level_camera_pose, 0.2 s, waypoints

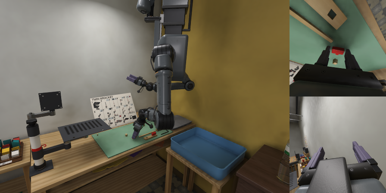R -136 182 1350, -91 -39 11, 14 -6 99, 94. L -60 601 1041, -32 94 12, -35 0 -94, 48. Base. Camera 1394, 1 26 97, 100 -2 0
R466546588409461511514494599094 L485650510468594512465500406048 B500500500

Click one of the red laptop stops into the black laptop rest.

R466545588 L485653510468594512465500406008
